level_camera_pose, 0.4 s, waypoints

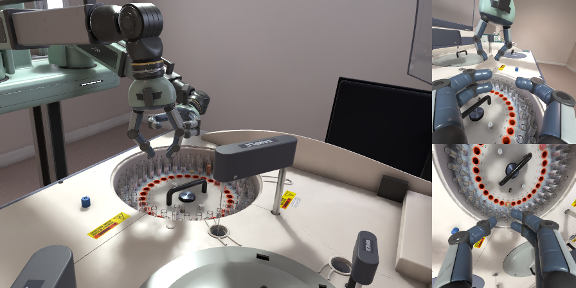R -90 292 627, 16 98 -6, 99 -16 2, 22, tips 0 -20 146, 12 19 147, -12 19 147. L -95 299 763, -26 0 -96, -96 0 26, 34, tips 0 26 130, 12 -25 131, -12 -25 131. Camera 388, 3 40 92, 100 -8 0
R477573407516598494599484502022t500500500i500500500m500500500 L476575441474500404404500526034t500500500i500500500m500500500

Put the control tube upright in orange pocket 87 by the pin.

done
